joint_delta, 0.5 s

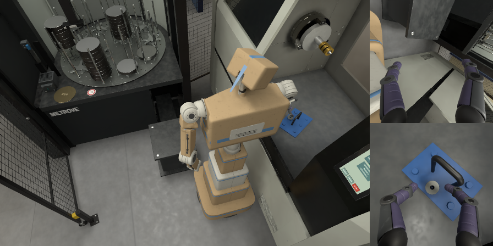R joints 15 -12 47 92 74 -37 75, 184 -567 935, -19 -56 -81, -95 32 -1, 57, tips 0 -37 145, 0 36 147. L joints -28 13 -37 51 31 27 -123, 147 267 775, 79 -12 -60, 59 40 70, 126, tips 0 75 146, 0 -74 147. Torso joints 721. Base. Camera -732 431 2433, 57 -9 -82, -24 -97 -6

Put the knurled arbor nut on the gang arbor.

R489504511476467498537499t500500500i500500499 B500500500
